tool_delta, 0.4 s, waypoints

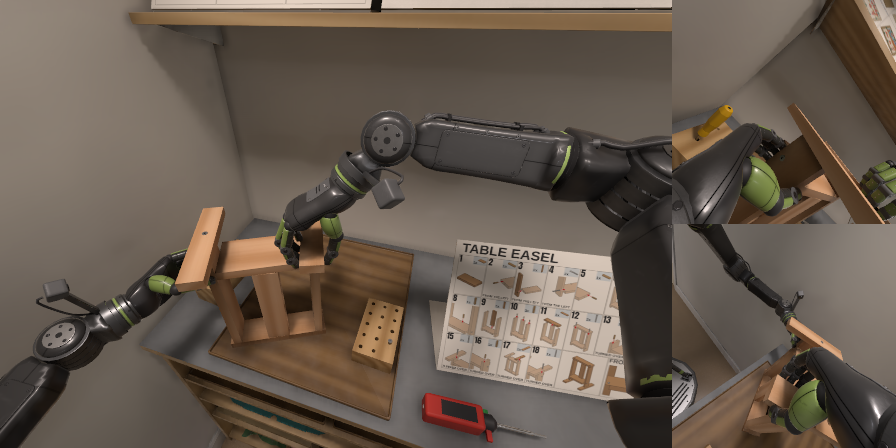R -40 319 318, -2 100 -3, -100 -2 -6, 35, tips 15 21 124, 21 71 125, 4 72 125, -13 72 121, -28 68 110. L -242 387 362, 98 -1 21, 21 2 -98, 53, tips 15 -14 124, 21 -82 126, 4 -82 125, -12 -82 121, -27 -77 109. Base. Head -13 38. Camera 639, 0 61 79, 100 0 0

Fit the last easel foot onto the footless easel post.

R499492500501500488486t501514497i500493499m500496499r500498499l500500500 L500500500500500500485t505448479i500530493m500518496r500508499l500500500 B500500500
